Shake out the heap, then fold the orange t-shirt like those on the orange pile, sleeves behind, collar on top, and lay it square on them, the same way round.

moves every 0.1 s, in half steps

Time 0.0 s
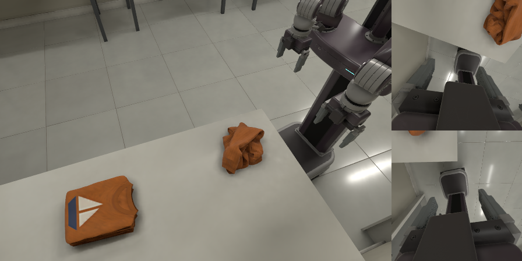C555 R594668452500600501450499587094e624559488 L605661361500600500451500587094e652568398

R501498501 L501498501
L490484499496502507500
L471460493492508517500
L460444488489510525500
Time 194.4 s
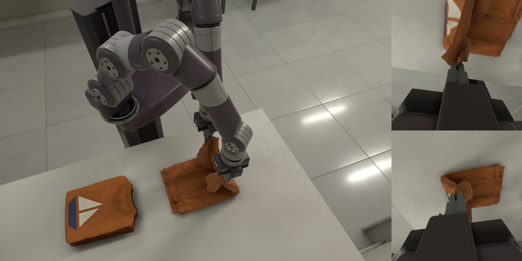C555 R525691337499600500406499466003e486580359 L511691378500600501406500466004e504574413

R531496514 L529498513 B491486501
R531498514 L529498513 B491486500
R531500514 L532500515 B491486500
R529498513 L531500514 B491486500
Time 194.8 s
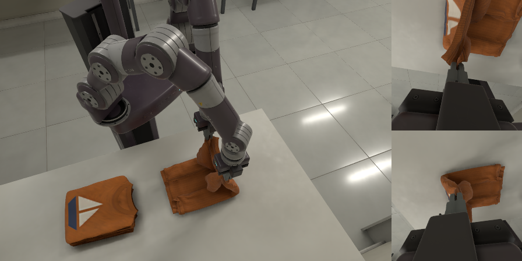C555 R525691338499600500406499466003e483583358 L511691378500600501406500466004e501574412

R529496513 L529498513 B491486500
R529498513 L529498513 B491486500
R529498513 L529498513 B491486500
R529498513 L529498513 B491486500
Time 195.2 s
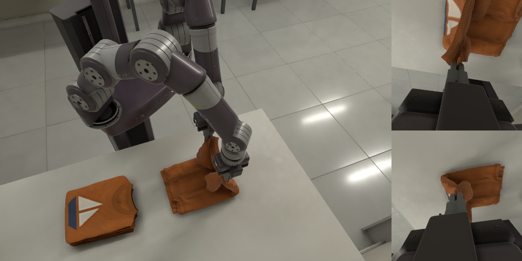C555 R525691338499600500406499466003e479585357 L511691378500600501406500466004e498574411

R528498511 L528498511 B492487501
R528498511 L528498511 B492488501
R528498511 L528498511 B492488500
R525498511 L525498511 B492488500
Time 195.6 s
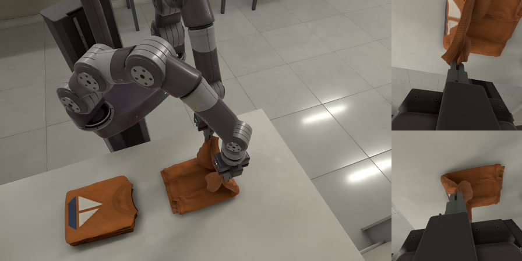C555 R526691338499600500406499466003e476588356 L511691378500600501406500466004e495574411

R523498510 L523498510 B493488500
R519500509 L522498509 B493489500
R520498507 L519500509 B494490500
R519498509 L519500509 B494491500
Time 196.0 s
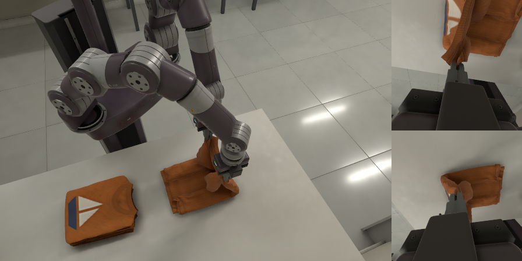C555 R525691338499600500406499466003e473591355 L511691378500600501406500466004e492574410

R519498509 L519498509 B495492500
R516498509 L515498508 B495493500
R512498508 L513498506 B496493501
R509498505 L512498505 B496494501
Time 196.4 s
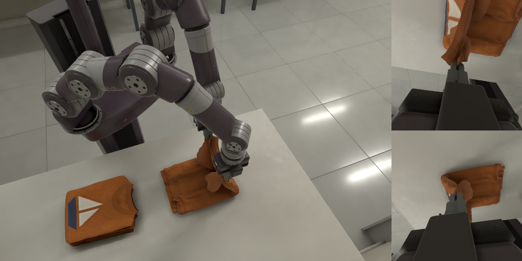C555 R525690338499600500406499466003e471593355 L511691378500600501406500465004e491575409

R509498502 L509498505 B497495500
R507498504 L507498504 B497496499
R506498505 L506498503 B498497500
R503498503 L503500503 B499498500
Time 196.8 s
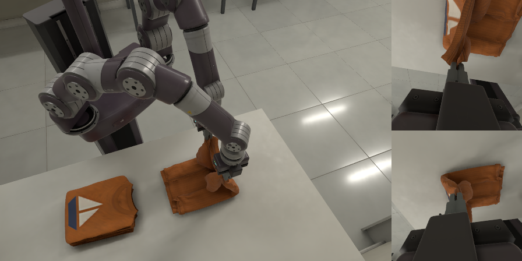C555 R525691338499600500406499466003e470594355 L511691378500600501406500465004e490575409

hold
hold
L499498501
hold
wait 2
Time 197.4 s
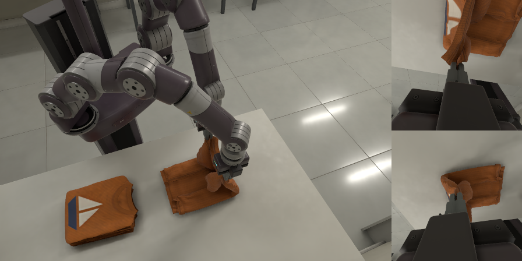C555 R525691338499600500406499466003e470594354 L511691378500600501406500465004e490575409

hold
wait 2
R481506494503500494500 L483504495501500496500
R464514489504500490500 L464512489504500490500
R457514485504500487500 L455514487504500487500
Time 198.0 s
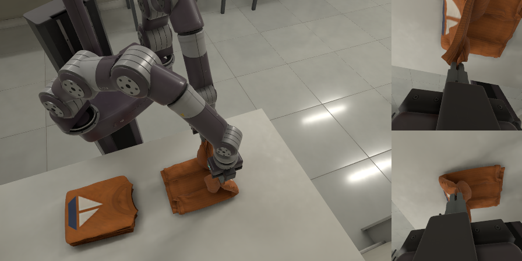C555 R521693336504600502406505466003e468592353 L506693376505600503406506465004e487576407

R458514484504500487500 L458514487502500489500
R460516485504500487500 L460514488502502489500
R461518487505498488500 L460516488504502490500
R463522488505498488500 L461520487504500487500
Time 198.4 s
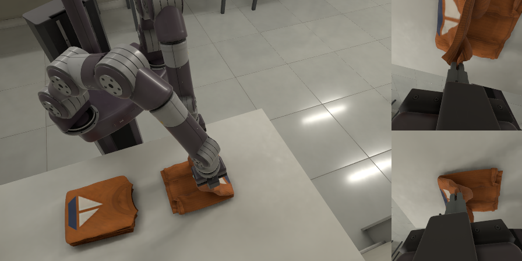C555 R512697333514599505407515466003e462588349 L498697373514599505407515466004e480578402

R461528487505498486500 L461526487505502486500
R458530487505496483500 L460530488506504484500
R458530487505496483500 L460530488506502484500
R460528485503498484500 L460528488505502486500
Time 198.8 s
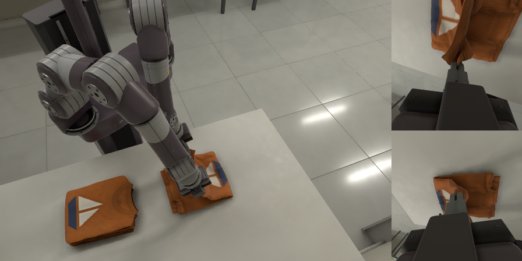C555 R503704330526596510411527465003e457589344 L489704370526596510409528469004e471585395

R461528487503498484500 L461528487505504486500
R464532489503496484500 L464532486505502486500
R468534490502496486500 L468534490506502487500
R471534490502496486500 L470536492506504487500
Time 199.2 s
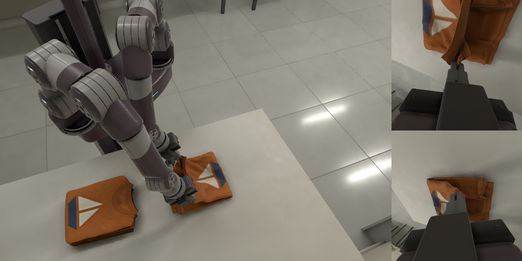C555 R496712327536592513415538464003e450596340 L482711367536592514412539473004e462594389

R471534490503496484500 L470534492506504487500
R470532492503498484500 L470534492505502488500
R470532492502498486500 L470534492505502488500
R473532492501496490500 L474532493504502490500
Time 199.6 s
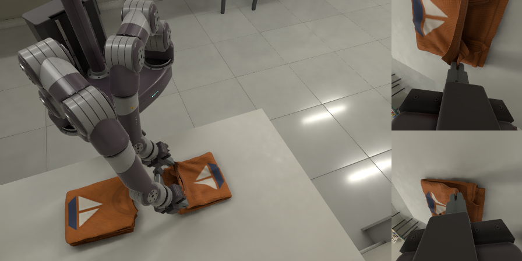C555 R489719325545588516420548463003e442605337 L475719365545587517416548477004e454604384

R477530493501498493500 L477528493502502491500
R480528495501498493500 L478528494503502494500
R481526497501498493500 L481526497504502496500
R489514498 L487514499
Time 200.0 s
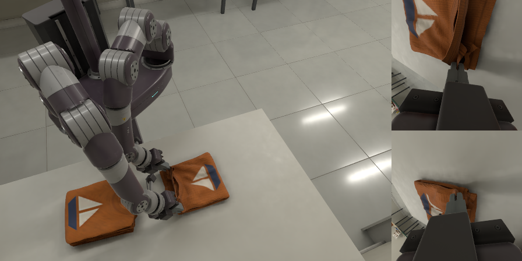C555 R485726323550585518424553463003e439612334 L471725364549585519418553479004e448613381

L496504502499502499500
hold
L500498503500500500500
hold
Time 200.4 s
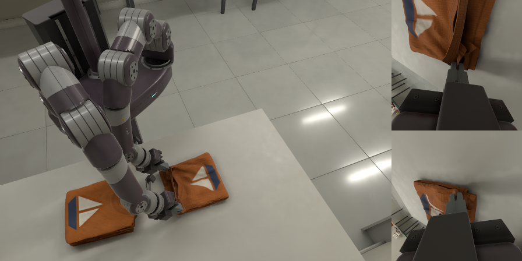C555 R485726323550585518423553463003e438613334 L471726364550585518418553479004e448613381

hold
hold
hold
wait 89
R499504501 L500504503
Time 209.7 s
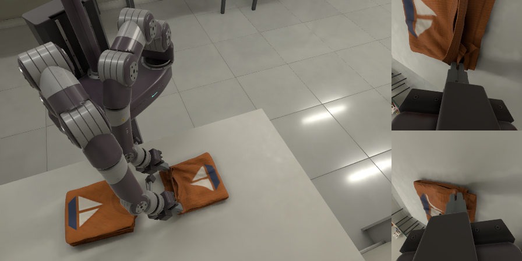C555 R485726323550585518423553463003e438613334 L471726363550585518418553479004e448613381

R499508501499500499510 L500510503500500500510
R499504501499500499506 L500506503500500500505
R497498503500500500506 L499498501499500499504
R496494502
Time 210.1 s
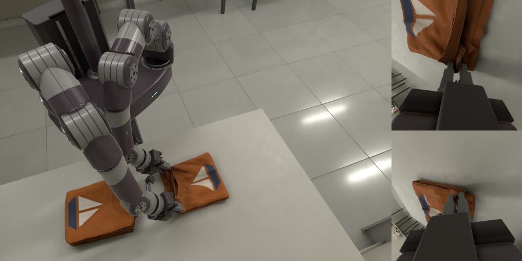C555 R485727323550585518424553463018e438614333 L471727363550585518418553479018e448614381

R493494499499500501512 L493496502499500501505
R474494493495500512500 L471494493494498513500
R455492487491500525500 L455492484487494523500
R467484492490500529500 L468482490486490528500
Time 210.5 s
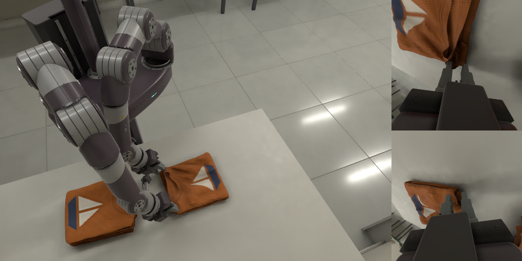C555 R478725321540591515418542461022e438610333 L464725361540591514413542474022e447611382

R490472499490500529500 L492470500486490528500
R502466504489500530500 L503466503486490528500
R504468504489498528503 L504468504487488526503
R509476502490488520500 L504478504490484520500
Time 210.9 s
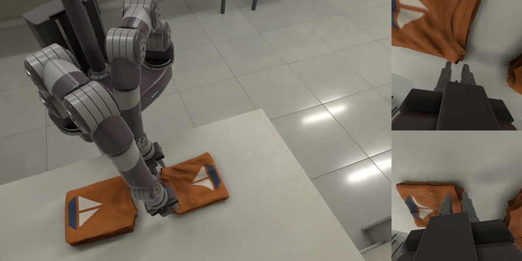C555 R479719320521598507413522457025e447598334 L464719361520598507410521462025e455600386

R511486499492476512503 L509488505493480510503
R514490496493470507500 L510494507496478507500
R514490496493468507503 L509494505496478507503
R513490498493470507500 L512494505493480507500
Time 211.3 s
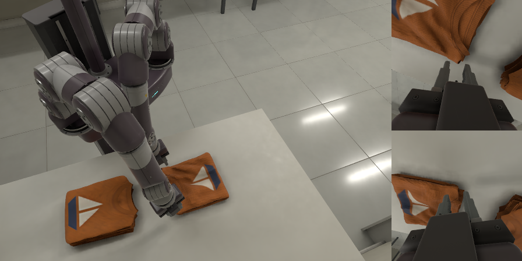C555 R482717319513599506424514437031e453595333 L466718362513599506416514447031e460597387

R513490498493470507503 L512494505493480507503
R515490498493470507500 L510494507496480507500
R514490496493470507503 L510494507496480507503
R514488496493470507500 L510494507495478509500
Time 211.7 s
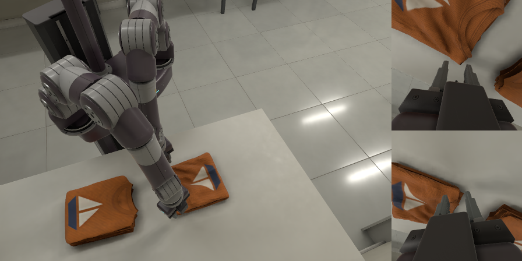C555 R485715318506600504440507421037e457595334 L469717363506600503425507434037e464595388

R514488496493470507503 L510494504493478507503
R515488498493470507500 L512494505495480506500
R514490499495472506500 L512492505496480507500
R510488501496472504500 L506490505497474506500
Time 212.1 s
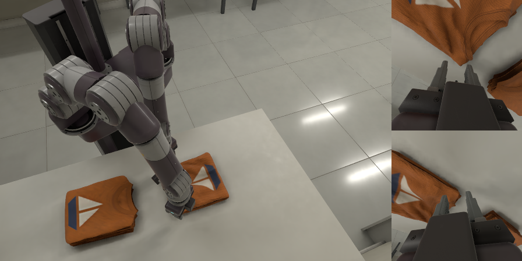C555 R488713317501600500458500409040e459594336 L472715363500600500437500423040e468593389

R504486504499474501503 L503490505499468501500
R502486507500474500500 L502490504499466499500
R502486507500474500500 L502488504500466500503
R502484507500476500500 L503488505500466500500
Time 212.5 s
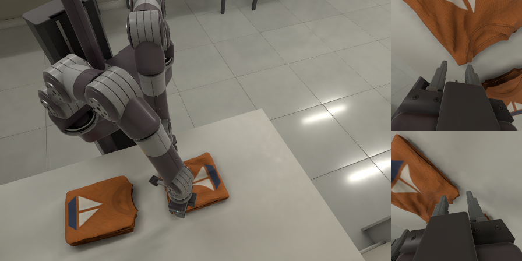C555 R489710318500600500478500403043e459593338 L472713364500600500458500409043e469591391

R502484507500476500500 L503490505500466500500
R502486507500474500500 L503490505500466500500
R502486507500474500503 L503488505500466500503
R503486505499474499500 L503488505500466500500
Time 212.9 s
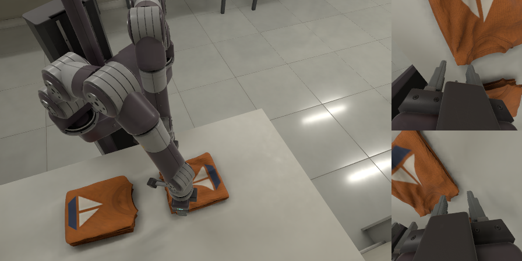C555 R489707319500600500497500400046e458591339 L473711364500600500484500401046e470589392

R502486507499474499500 L503488505500466500500
R502486507500476500500 L502488504500466500500
R502486507499476501503 L502488504500466500500
R502484507499474501500 L503490505500466500500
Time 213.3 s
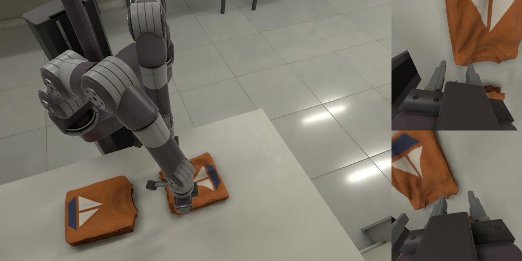C555 R490704320500600500516500401049e457589340 L474709365500600500510500401046e470588393

R502484507500474500500 L503490505500466500504
R503486505500476500500 L502488504500466500500
R502488507500478500500 L503488503499468499500
R500492506500486500500 L503494503499482499500
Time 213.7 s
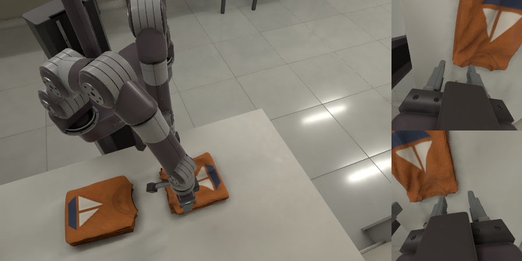C555 R491702321500600500532500405049e457587342 L474707365500600500532500405050e470586395

L500498503500494500500
hold
hold
R496538507 L497530500500502500500
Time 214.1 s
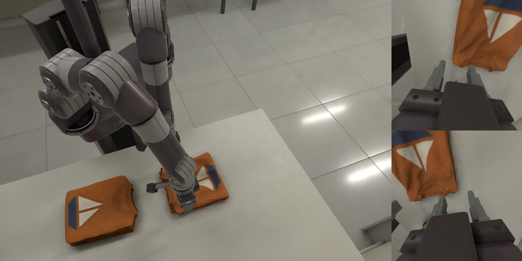C555 R491702321501600500534500406049e457587342 L475707365500600500535500406050e470586395

R494580513 L496562499500502500497
R494598513 L497574497
R492592512 L498570496
R493570510 L497556500
